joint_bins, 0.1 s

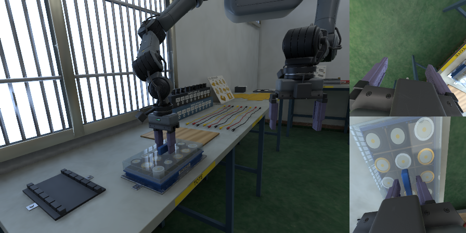R joints 35 42 -62 67 -60 -28 -63, 439 -347 72, 0 0 -100, 34 94 0, 40. L joints 12 -6 -25 81 -5 -95 30, 463 33 170, 0 0 -100, 0 -100 0, 94. Torso joints 677. Base. Camera 1025 -135 332, -93 -27 -24, -27 96 -6

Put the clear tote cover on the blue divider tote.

128 128 128 128 128 128 128 110 128 128 128 128 128 128 128 255 128 128 128 128
